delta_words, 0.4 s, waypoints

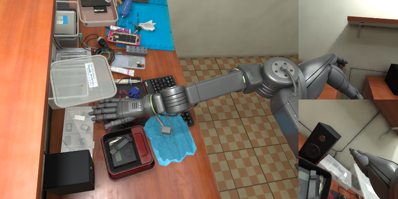R -5 593 258, -36 93 -2, -93 -36 -7, 24, tips 47 88 62, 23 120 81, 4 128 86, -15 122 82, -34 103 71. L 127 470 -201, -50 66 55, 82 16 55, 81, tips 13 10 103, 18 -89 104, 3 -89 105, -11 -90 102, -24 -88 86. Camera 725, 14 85 50, 99 -16 0

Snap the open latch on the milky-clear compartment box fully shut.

done
